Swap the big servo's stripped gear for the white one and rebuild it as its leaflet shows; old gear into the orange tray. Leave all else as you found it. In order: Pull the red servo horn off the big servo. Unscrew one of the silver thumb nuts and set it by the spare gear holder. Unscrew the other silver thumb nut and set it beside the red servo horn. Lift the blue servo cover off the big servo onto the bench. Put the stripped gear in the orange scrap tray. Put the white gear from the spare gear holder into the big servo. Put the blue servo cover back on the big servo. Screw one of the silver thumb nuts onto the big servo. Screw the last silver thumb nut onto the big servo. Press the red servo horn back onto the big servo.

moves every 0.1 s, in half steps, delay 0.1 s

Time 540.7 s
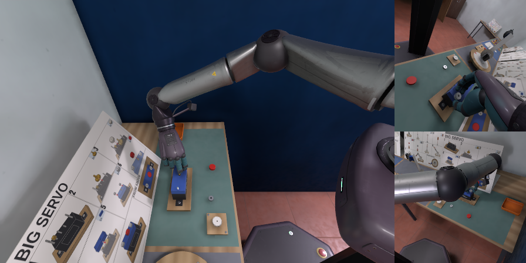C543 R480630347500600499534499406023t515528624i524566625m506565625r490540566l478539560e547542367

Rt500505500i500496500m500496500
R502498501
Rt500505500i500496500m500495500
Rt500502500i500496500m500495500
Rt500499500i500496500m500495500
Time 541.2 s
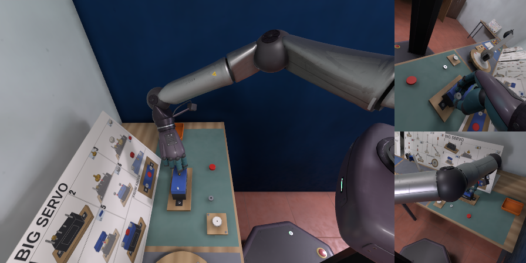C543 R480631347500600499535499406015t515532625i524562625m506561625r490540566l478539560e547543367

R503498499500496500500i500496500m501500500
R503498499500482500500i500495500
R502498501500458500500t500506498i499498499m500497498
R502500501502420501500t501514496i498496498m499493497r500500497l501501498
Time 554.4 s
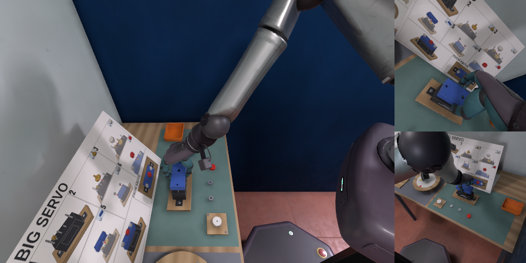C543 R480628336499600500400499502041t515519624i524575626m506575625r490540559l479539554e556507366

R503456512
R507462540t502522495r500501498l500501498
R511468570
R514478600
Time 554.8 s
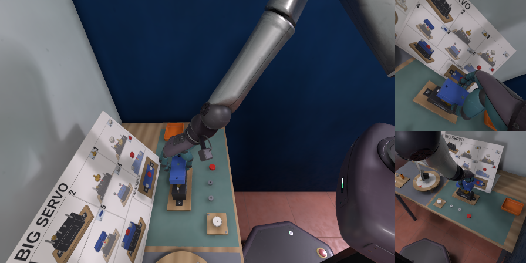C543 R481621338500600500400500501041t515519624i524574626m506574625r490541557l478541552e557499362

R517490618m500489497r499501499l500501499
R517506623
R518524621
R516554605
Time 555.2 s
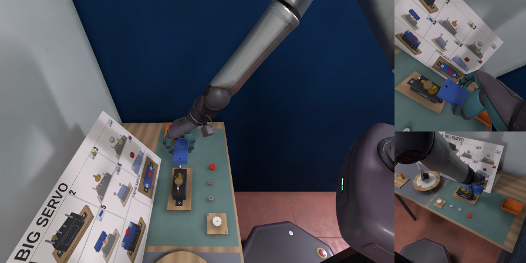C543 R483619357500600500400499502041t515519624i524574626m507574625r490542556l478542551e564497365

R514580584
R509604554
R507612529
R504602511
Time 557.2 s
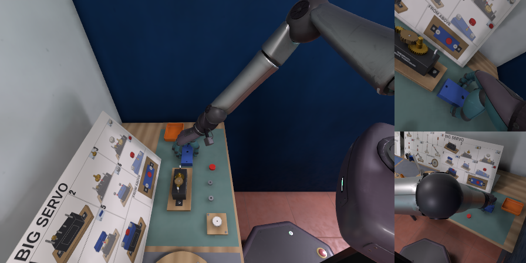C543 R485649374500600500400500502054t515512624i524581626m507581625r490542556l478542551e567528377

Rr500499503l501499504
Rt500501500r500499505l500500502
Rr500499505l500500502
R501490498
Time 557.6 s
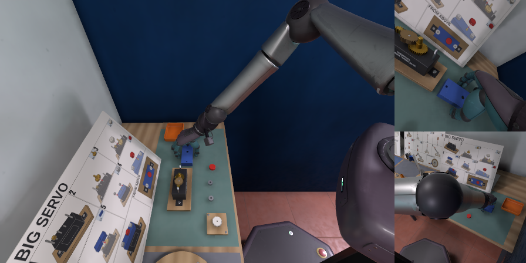C543 R485649374500600500400500502059t515510624i524584626m507584625r490540563l478540556e567528377

R501474498
R501450498l500500502
R502424496500498500500
R499402487500494500500l501500501
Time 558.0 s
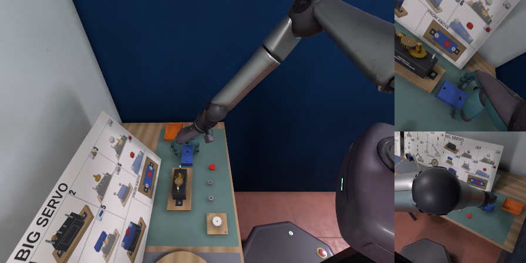C543 R485644374499600500400499501059t515510624i524584626m507584625r490540566l478540558e567524376

R499388467500492500500l501500501
R494392439500490500500
R492412407500490500500
R488442382498490499500
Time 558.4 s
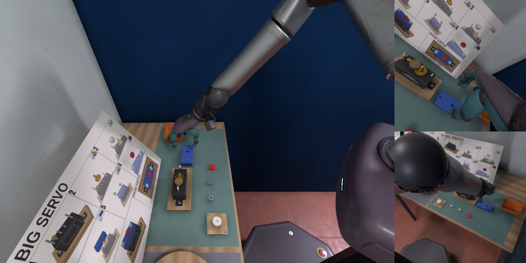C543 R484626368499600501400499497059t515510624i524584626m507584625r490540566l479540559e567508371

R485472367498492499500
R486498366498492499500e459498480
R486522370500492500500e457526493
R491536394500492500500e460544502
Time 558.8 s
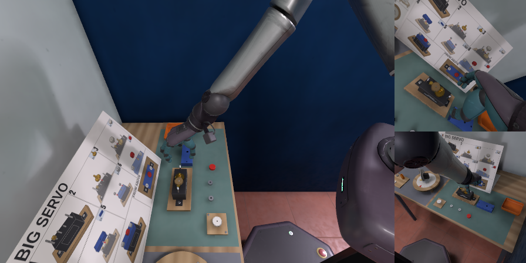C543 R482622346499600500400499492059t515510624i524584626m507584625r490540566l479540559e562500365

R494546428500492500500
R497540462
hold
hold
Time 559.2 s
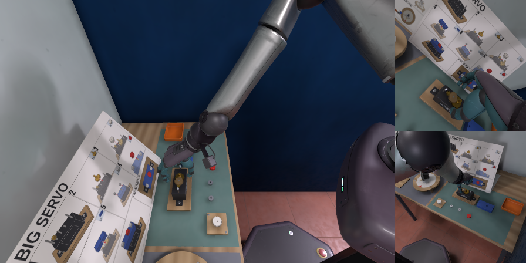C543 R480629334500600500401500488059t515510624i524584626m507584625r490540566l479540559e556507366

hold
hold
R503502499t500505500i500489500m500490500
R503506499
R503508499t500505500i500496500m500495500
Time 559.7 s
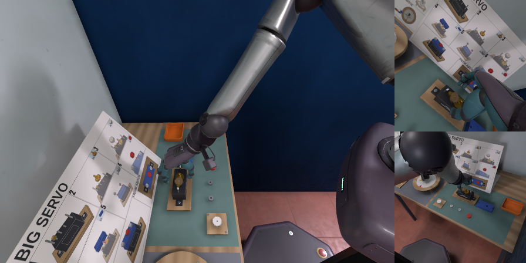C543 R480630333499600500401499488056t515511624i524582626m507582625r490540566l479540559e556509366

R502510501t500504500i500498500m500497500
R502512501t500504500
R502516501t500504500
R503518499t500502500i500497500m500498500
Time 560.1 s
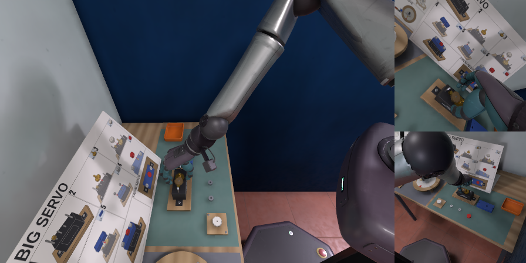C543 R480632333499600500401499488043t515517624i524575626m507574625r490540566l479540559e555511367

R503518499t500509499i499495499m499495499r500501498l500500499
R503512499t500501500i500500499m499500500r500500501l500499500
Rm500501500r500500501
R500502500i500503500r500500501
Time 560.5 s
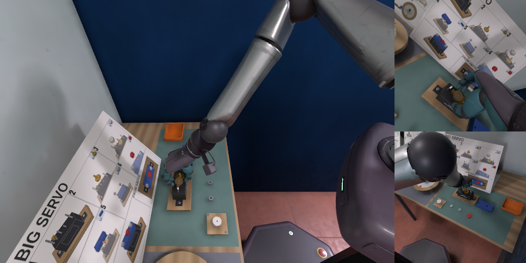C543 R480635333500600500401499488033t515523624i523571625m506571625r490540565l478539559e555514368

hold
hold
R503498499
Rt500506500i500496500m500495500
hold
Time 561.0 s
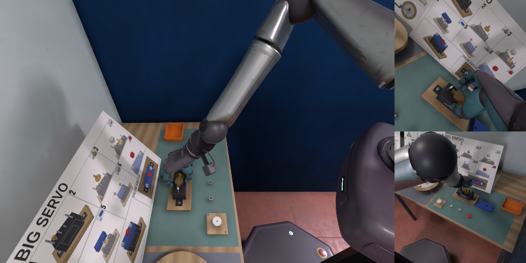C543 R480635333499600500401499488038t515520624i523574625m506573625r490540566l478539559e555515368

Ri500496500m500495500
Rt500504500i500496500m500495500
Rt500504500i500496500m500495500
Rt500504500i500496500m500495500
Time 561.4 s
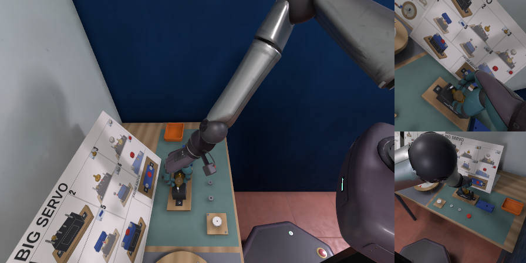C543 R480635333499600500401499488027t515526624i523569625m506567625r490540566l478539559e555515368

Rt500499500i500496500m500499500
Ri500496500
Ri500495500
Rt500508498i500498499m500496498
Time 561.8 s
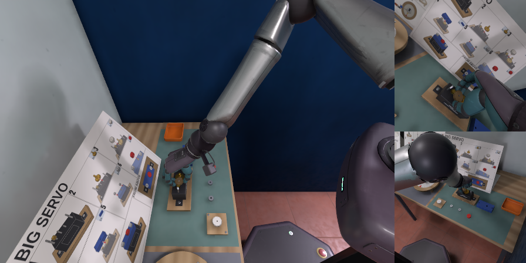C543 R480635333499600500401499488024t515526625i524565625m507565626r490540566l478539559e555515368

Rt501513497i499496499m500493498r500500497l501501498
hold
R502494501t501512497i499495498r500500497l501501497
R502482501m499493497r500500497
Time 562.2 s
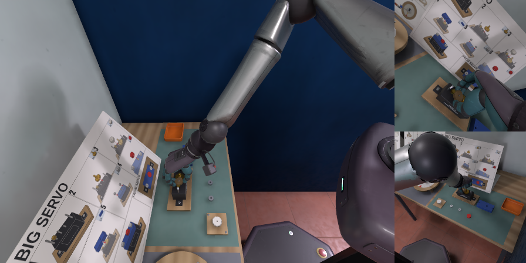C543 R480635333499600500401499488021t515528624i524564625m507564625r490540564l479539558e555515368

R503474499l501500498
R503468499r500500497l500500498
R503466499
R502464501t500512497m500494498r500501497l500500498
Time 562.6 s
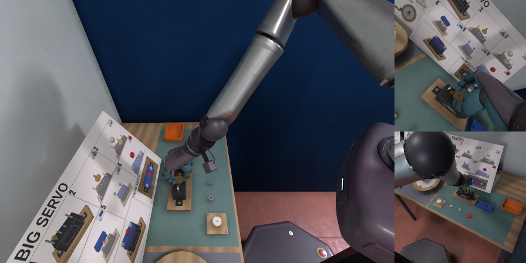C543 R480632333499600500401499488020t516528624i524564625m506564625r490540561l479540555e555511367

R500466515500506500500
R496468540500512500500t500513497i499495499r500501497l500501498
R491472572500518500500l500501498
R485480600500522500500r500501498
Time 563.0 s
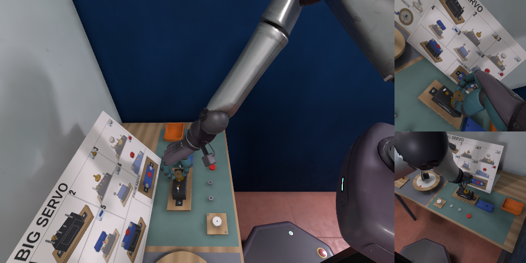C543 R480626336499600500400499491020t516528624i524564625m506564625r490541558l479540553e556505365

R483486617500524500500i499494498m500493497l500501499
R483494626500526500500
R482496627500526500500t500513496r499501499l500501499
R482498627502526501500t500514496
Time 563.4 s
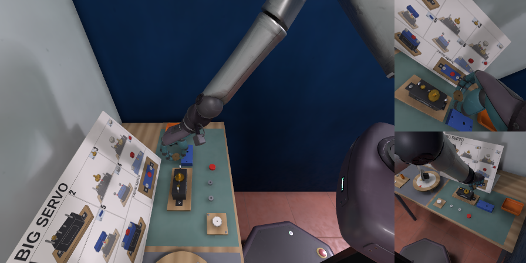C543 R477624354500600500400500504020t516529624i523564625m506564625r490542556l478541551e557502364

R482498627502524501500
R482498627502524501500r500501500
R482498627500526500500
R482500627500526500500
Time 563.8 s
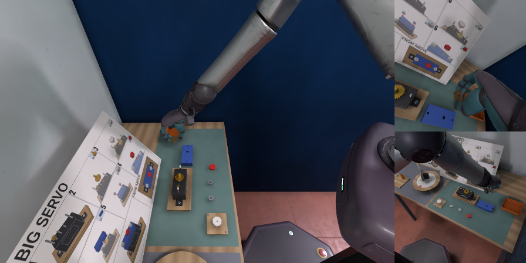C543 R474624376500600500402500519020t515529624i523564625m506564625r490543556l478542551e555503363

R483508626502526501500e452534484
R484522624502528501500t500516495i499493498m500492497
R485542607502530501500
R487566586502530501500
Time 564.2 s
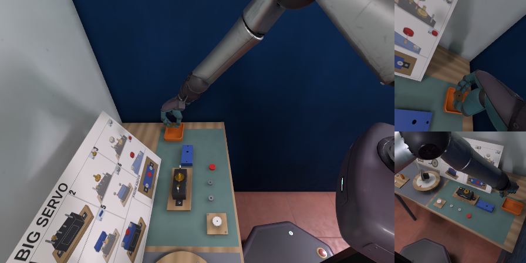C543 R470625397500600500406500534020t515529624i523564625m506564625r490543556l478542551e547508360

R491576557502526501500
R497572532502520501500
R502552512502514501500
hold
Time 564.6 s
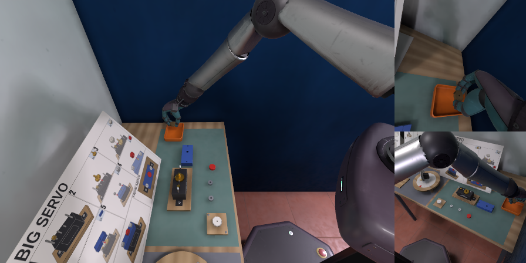C543 R468637409500600500412500548020t515529624i523564625m506564625r490543556l478542551e540521360

R503510499
hold
hold
hold
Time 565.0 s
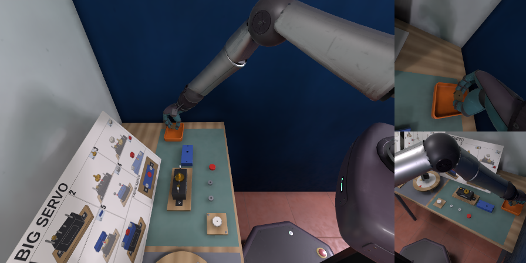C543 R468640410499600500414499551020t515529624i523564625m506564625r490543556l478542551e540524360

R503516497
R506534496
R506542496
R505536498
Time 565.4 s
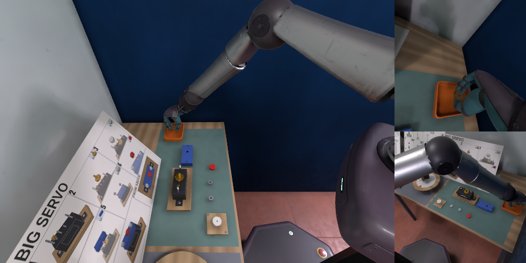C543 R468644409499600500414499551020t515529624i523564625m506564625r490543556l478542551e540526360

R503520499
hold
hold
hold
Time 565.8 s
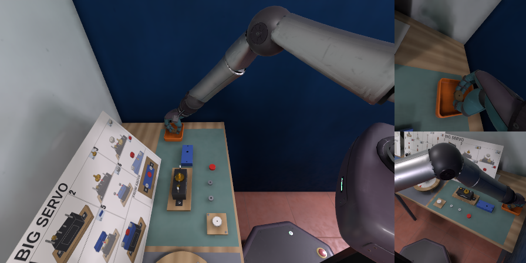C543 R469648409499600501414499551020t515529624i523564625m506564625r490543556l478542551e540530361

Rt500508498i500497499m500495498
Rt500501500i500499500m500499500
Rt500498500i500502500m500502500
Rt500496500i500504500m500504500
Rt500496500i500505500m500504500
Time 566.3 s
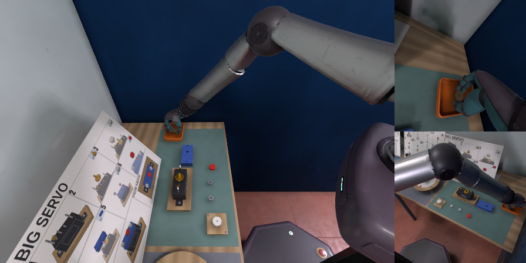C543 R469648409499600501414499551024t515527624i524565625m506565625r490543556l478542551e540530362

Rm500503500
Ri500501500m500503500r500500503l500499501
Ri500501500r500499504l501498505
Rr500496505l501498504
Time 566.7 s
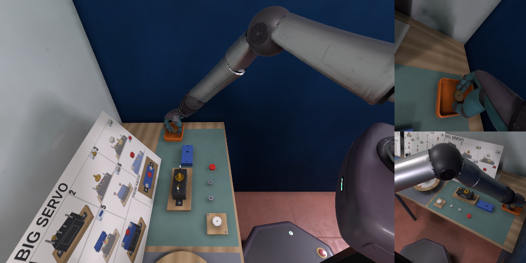C543 R469648409499600501414499551031t515523624i524569625m507570625r490543557l478541551e540530362

Rr500498506l501498506
R503490499r500500504
R503476499r500501503l500500504
R503456497500498500500r500500502l500500502
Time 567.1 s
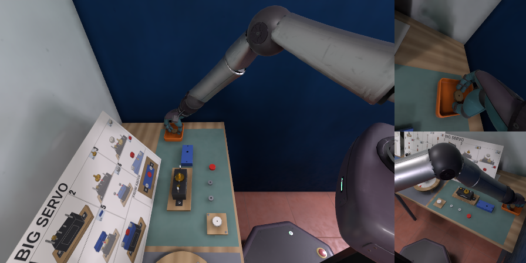C543 R469647409499600501414499551032t515523624i524570625m507570625r490541564l479539558e540530362

R505434493500492500500
R509416478500488500500
R518404458500482500500r500500501
R529412432500480500500
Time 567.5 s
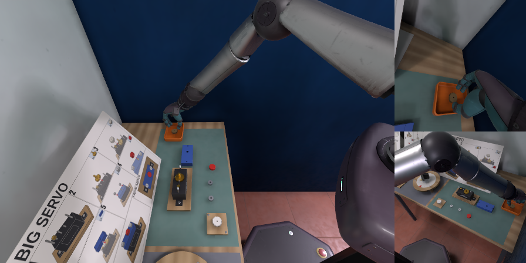C543 R469636408499600501412499547032t515523624i524570625m507570625r490541565l478539559e542521361

R538432407498478499500
R546458389498480499500
R548478379498480499500
R550492378500482500500
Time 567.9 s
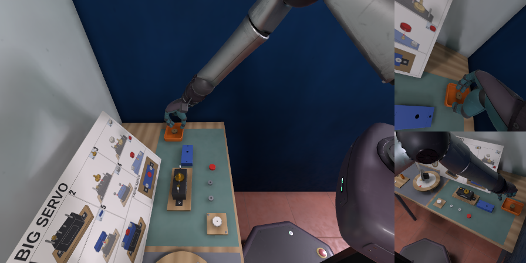C543 R476625392500600501407499536032t515523624i524570625m507570625r490541566l478539559e552506363

R550496378500482500500
R551498376497484501500
R549498375497484501500e551502524
R548498377498484499500e543506521
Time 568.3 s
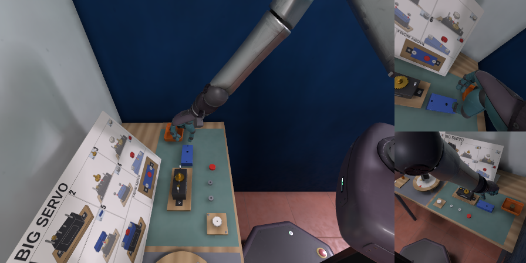C543 R484625372499600501404499527032t515523624i524570625m507570625r490541566l478539559e563502367

R548500377500482500500e532506516
R550500378500482500500e523510512
R551500376500482500500e515512511
R551498376498484499500
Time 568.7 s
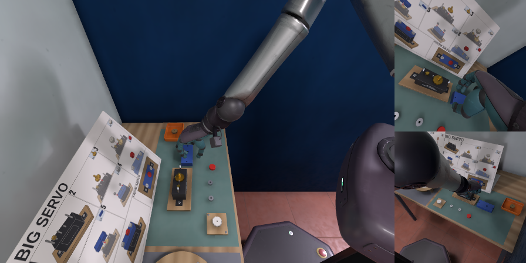C543 R492625351499600501401499517032t515523624i524570625m507570625r490541566l478539559e570503370

R550498378498484499500
R548500377500484500500
R550500378500482500500e479526504
R548508377500482500500e471540507
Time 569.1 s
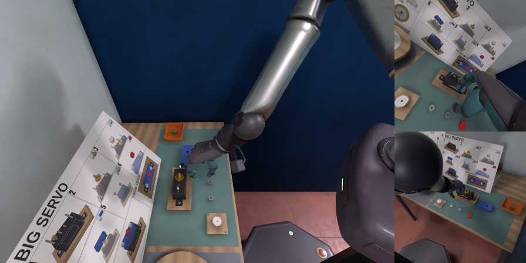C543 R501625330499600500400499507032t515523624i524570625m507570625r490541566l478539559e570506371

R549520382500480500500
R544542393500480500500
R536564411500480500500
R527576438498482499500
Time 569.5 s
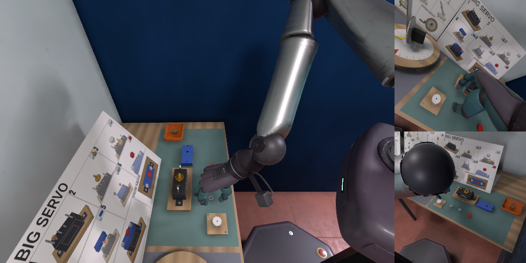C543 R508629311499600501400499496032t515523624i524570625m507570625r490541566l478539559e563514372

R515570465498486499500
R509552484e494560508
R504528495500496500500e500536504
Re503516503
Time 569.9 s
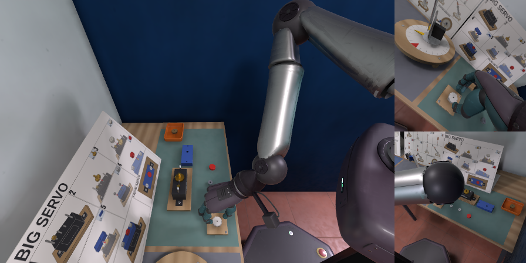C543 R511640305500600500401500488032t515523624i524570625m507570625r490541566l478539559e558529373

hold
hold
R502510501t500497500i500503501m500503500
R502520501
R502528501i500503500
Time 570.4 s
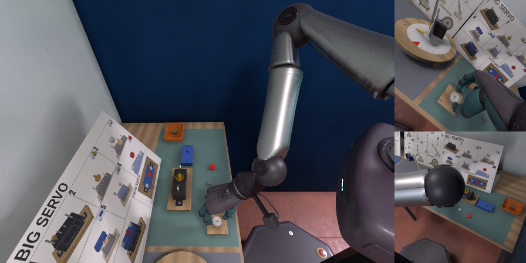C543 R511641305500600500401500488033t515523624i524571625m507571625r490541566l478539559e558531374

R503528499
hold
hold
R503502499
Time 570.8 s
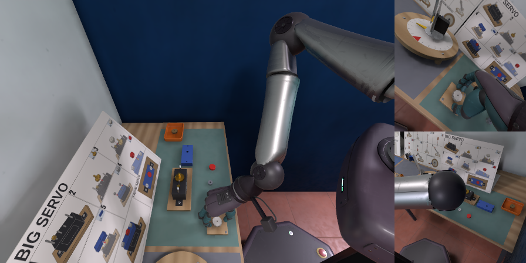C543 R511646305500600500401500488038t515520624i524573625m507573625r490541566l478539559e558535374

hold
hold
hold
Rt500506500i500496500m500495500
hold
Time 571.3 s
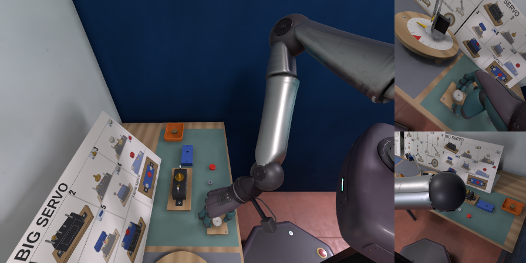C543 R511646305500600500401500488038t515520624i524574625m507573625r490541566l478539559e558536374

Rt500506500i500496500m500495500
Rt500505500i500496500m500495500
Rt500504500i500496500m500495500
Rt500504500i500496500m500495500
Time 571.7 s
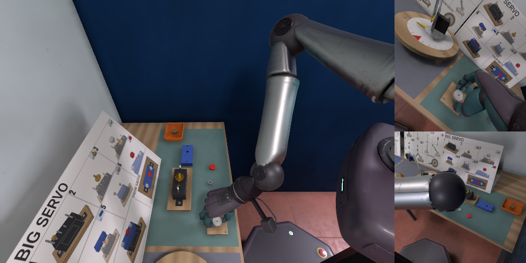C543 R511646305500600500401500488026t515527624i524569625m507567625r490541566l478539559e558536374

Rt500499500i500496500m500499500
Rt500503499i500499500m500498499
Rt501510497i499497499m500495498r500500498l501500499
Rt502517495i499495498m499492497r500500497l501500497
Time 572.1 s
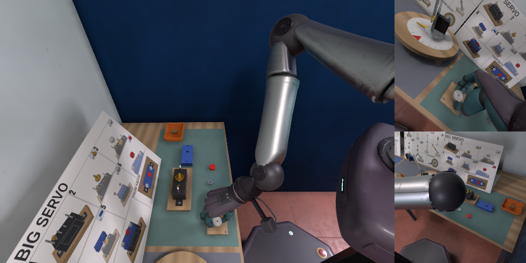C543 R511646305500600500401500488023t515527625i524566626m507565626r490541566l478539559e558536374

R500494500t501513497m499494498
R500482500r500500497
R500470500m500494498r500500497l501501497
R500464500
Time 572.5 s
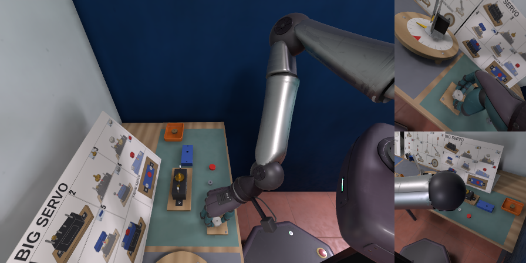C543 R511646305500600500401500488020t515530624i524566625m506564625r490540563l479539557e558535374

R499454502t500511497r500500497
R498438504r500501497l500500498
R487418516e516404487
R470406530
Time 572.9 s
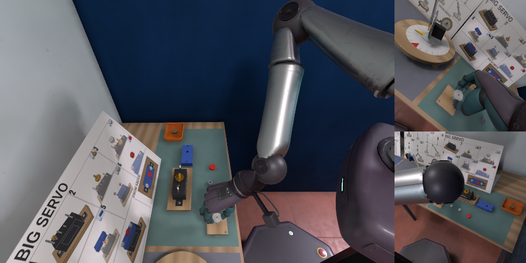C543 R511638305500600500401500488020t515530624i524566625m506564625r490541559l479540554e558527373

R447412551r500501498l500501498
R429432570
R414458583
R407480590r499501499l500501499
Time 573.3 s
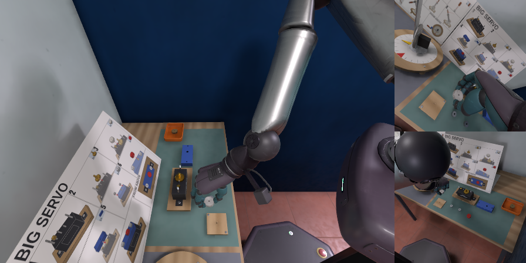C543 R503624312500600500401500488020t515530624i524566625m506564625r490542557l479541551e561507368

R407498590e485488485
R412514588t500512497i499494499m500493498e473512491
R428530571t500514496m500492497e473530502
R453538549t501515495i499493498e473540506
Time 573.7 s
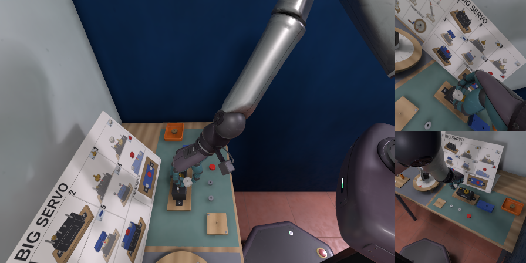C543 R487623327500600500401500488020t515530624i524566625m506564626r490543556l478542551e559502365

R476536526t501516495i499492498m500491496e484538511
R491522511e492526508
Re498514506
hold
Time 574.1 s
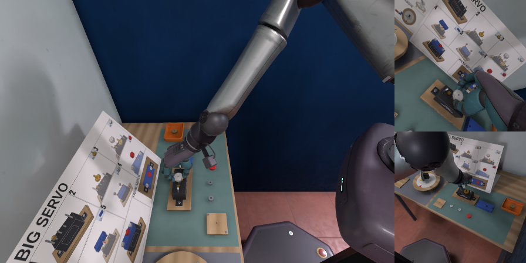C543 R480629334500600499401500488020t515530624i524566625m506564625r490543556l478542551e555507365

hold
hold
R503502499
R503506499
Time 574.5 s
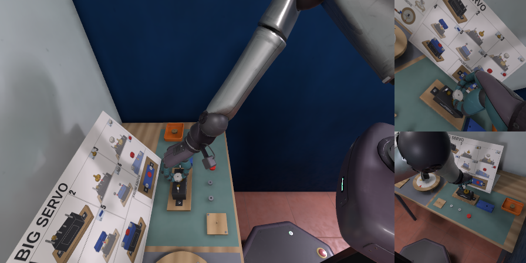C543 R480629334500600500401500488020t515530624i524566625m507564625r490543556l478542551e555508366

R503508499
R503510499
R503510499
R503510499
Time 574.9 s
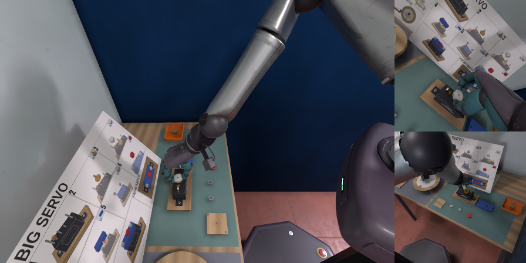C543 R480630334500600500401500488020t515530624i524566625m507564625r490543556l478542551e555509366

hold
R502504501
hold
hold
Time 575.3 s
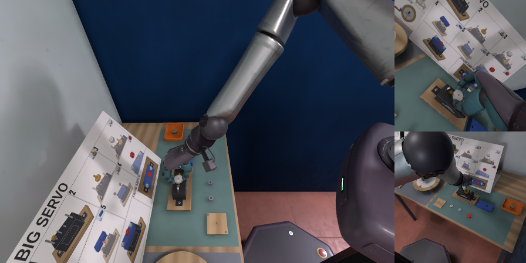C543 R480632334500600500401500488020t515530624i524565625m507564625r490543556l478542551e555511367

hold
R503506499
R503512499
R503518499
R500516500
